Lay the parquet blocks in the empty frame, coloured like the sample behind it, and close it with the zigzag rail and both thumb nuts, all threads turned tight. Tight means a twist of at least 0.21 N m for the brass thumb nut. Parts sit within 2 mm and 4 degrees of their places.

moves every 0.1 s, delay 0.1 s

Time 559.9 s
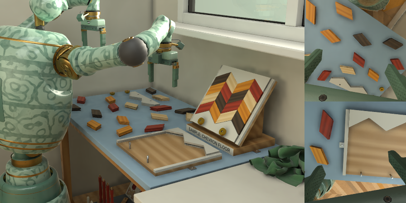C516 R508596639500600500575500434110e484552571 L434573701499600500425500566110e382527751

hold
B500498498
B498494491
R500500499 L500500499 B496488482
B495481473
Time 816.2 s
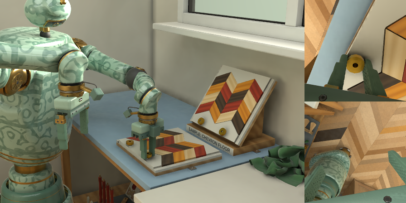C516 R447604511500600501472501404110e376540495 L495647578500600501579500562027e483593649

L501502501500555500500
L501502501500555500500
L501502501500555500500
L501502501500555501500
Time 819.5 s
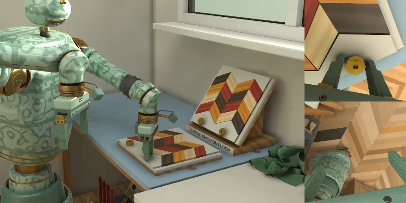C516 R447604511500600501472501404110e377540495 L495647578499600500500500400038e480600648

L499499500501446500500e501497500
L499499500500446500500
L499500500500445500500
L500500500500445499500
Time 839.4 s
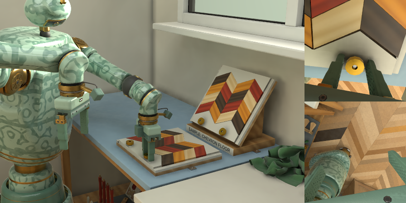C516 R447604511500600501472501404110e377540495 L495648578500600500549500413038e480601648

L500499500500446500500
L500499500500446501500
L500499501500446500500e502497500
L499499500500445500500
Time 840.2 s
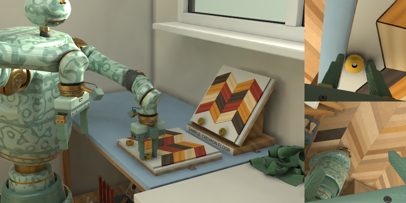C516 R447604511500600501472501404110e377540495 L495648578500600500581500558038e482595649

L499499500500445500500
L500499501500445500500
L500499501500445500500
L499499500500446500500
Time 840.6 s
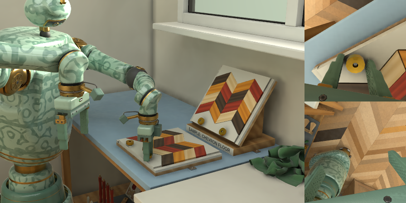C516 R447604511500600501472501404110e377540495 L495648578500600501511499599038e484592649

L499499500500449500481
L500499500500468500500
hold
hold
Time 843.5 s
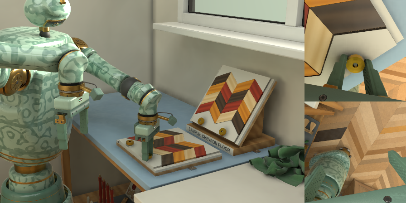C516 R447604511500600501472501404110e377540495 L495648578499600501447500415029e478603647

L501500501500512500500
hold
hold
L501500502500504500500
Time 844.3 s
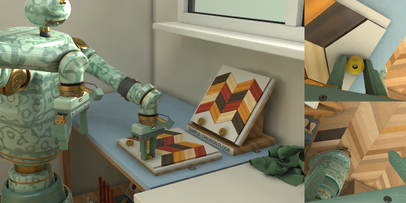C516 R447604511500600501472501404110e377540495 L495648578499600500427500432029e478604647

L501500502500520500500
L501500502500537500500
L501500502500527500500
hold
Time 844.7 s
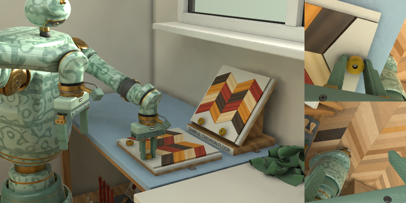C516 R447604511500600501472501404110e376540495 L495648578499600500411499455028e477604646

hold
hold
L501500502501504499500
L501500502501506499500
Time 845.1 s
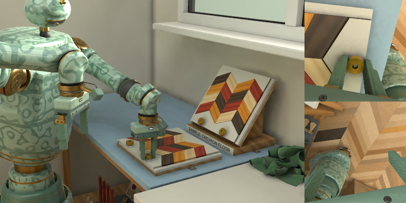C516 R447604511500600501472501404110e377540495 L495648577499600500407499462027e477605646

L501500502500505500500
L501500502500503500500
hold
hold
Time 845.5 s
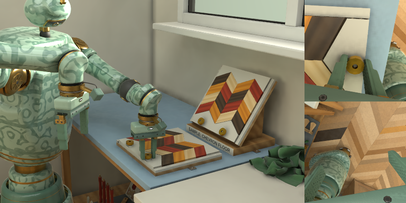C516 R447604511500600501472501404110e377540495 L495648577499600500406499467027e477605646

L501500502501501499517
hold
hold
hold
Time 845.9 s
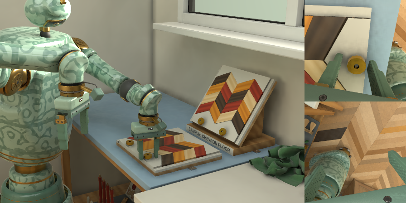C516 R447604511500600501472501404110e377540495 L495648578500600501405500468044e477605646

L499492500
L499479500
L500467506499500500526
L500458515
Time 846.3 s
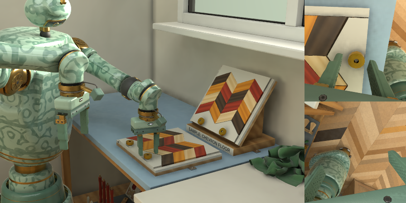C516 R447604511500600501472501404110e377540495 L495642578500600501405500468044e478602646

L500452521
L499451523e522460522
L499456521e518460520
L499464517
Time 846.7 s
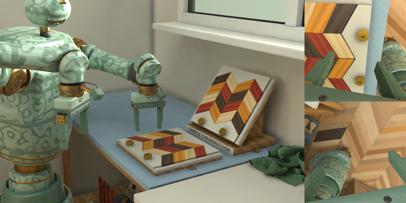C516 R447604511500600501472501404110e377540495 L495622587501600500405501468070e487589655

L499476512
L499489506
hold
hold
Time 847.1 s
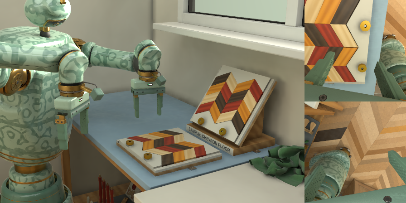C516 R447604511500600501472501404110e377540495 L495614591500600500405500468070e490580660

hold
hold
L500499500
hold
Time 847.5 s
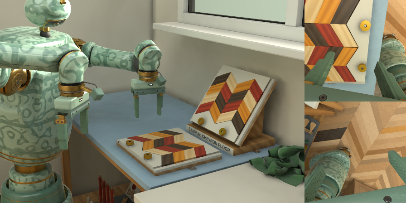C516 R447604511500600501472501404110e377540495 L495614591500600501405500468070e490580660

hold
hold
hold
hold
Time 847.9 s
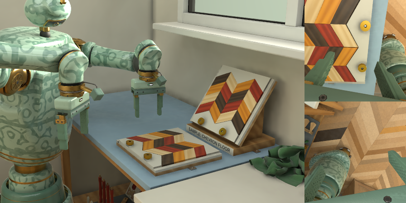C516 R447604511500600501472501404110e377540495 L495614591500600501405500468070e490580660

done
